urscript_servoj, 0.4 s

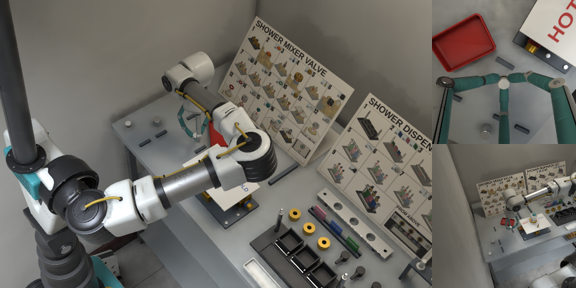R joints 113 28 -104 116 102 -79 -92, 518 -16 64, 0 -1 -100, -100 4 0, 15, tips 0 -14 199, 11 7 199, -12 7 199. Torso joints 280. Camera -202 -833 1417, 43 44 -79, 75 -66 4
servoj([1.9747, 0.4837, -1.8069, 2.0315, 1.7732, -1.3819, -1.6078])
rq_move(234)
set_thumb([0.000, -0.014, 0.199])
set_index([0.011, 0.007, 0.199])
set_middle([-0.012, 0.007, 0.199])
set_torso([0.280])

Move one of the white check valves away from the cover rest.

servoj([1.9111, 0.4451, -1.8495, 2.1100, 1.6750, -1.3148, -1.4831])
rq_move(255)
set_thumb([0.000, -0.009, 0.197])
set_index([0.004, 0.002, 0.196])
set_middle([-0.004, 0.002, 0.196])
